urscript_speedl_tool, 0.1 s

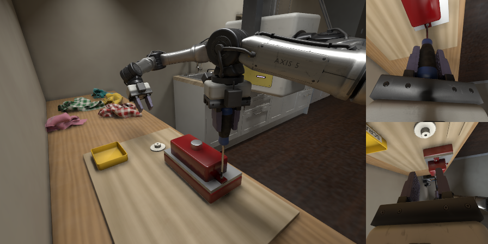R -168 252 752, 38 74 -55, 82 0 57, 34. L 96 188 418, 0 100 0, 99 0 15, 29. Base. Camera 427, -1 40 92, 100 3 0

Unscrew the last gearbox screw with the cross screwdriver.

speedl(in_tool([0.000, 0.000, 0.000, 0.00, 0.00, 0.00]), a=5) # right
rq_move(163) # right
speedl(in_tool([0.002, -0.004, 0.000, -0.01, 0.01, 2.22]), a=5) # left
rq_move(254) # left
set_base([0.000, 0.000, 0.00])
